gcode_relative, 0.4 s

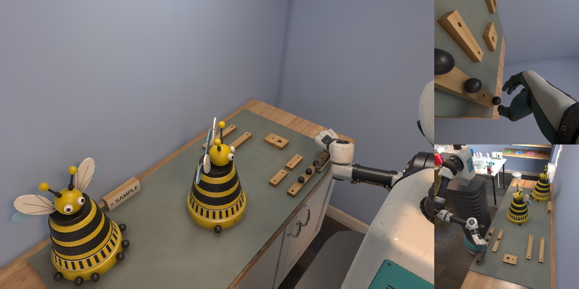R 373 -621 77, -3 -70 -72, 94 -25 21, 34, tips 15 22 124, 24 71 126, 6 71 126, -10 41 65, -21 40 59. Base. Camera 46 447 928, 51 -58 -63, -76 -65 -1

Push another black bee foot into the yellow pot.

G91 G1 X1.1 Y-0.2 Z0.2 A0.0 B0.0 C0.0 S34.3
